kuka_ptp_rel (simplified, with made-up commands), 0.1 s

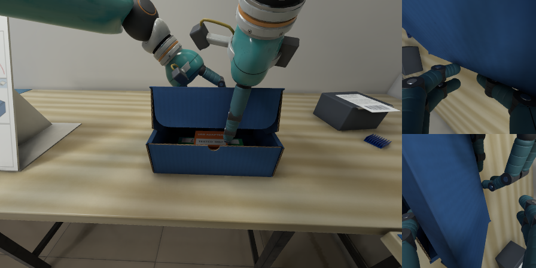R joints 87 45 -78 118 50 -85 110, 483 -67 926, 54 -1 -84, 81 -26 52, 126, tips 0 -73 146, 12 74 147, -12 74 146. L joints 83 33 -75 61 120 -54 -63, 564 -36 880, -3 -66 -75, 3 75 -66, 21, tips 0 19 146, 12 -20 147, -12 -19 147. Torso joints 476. Base. Head 0 34. Camera 196 0 1047, 82 0 -57, 0 -100 0

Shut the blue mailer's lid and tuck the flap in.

R: PTP_REL {A1 -0.43, A2 -0.16, A3 -0.23, A4 -0.16, A5 -0.56, A6 0.20, A7 0.07}
L: GRIP(6.4)
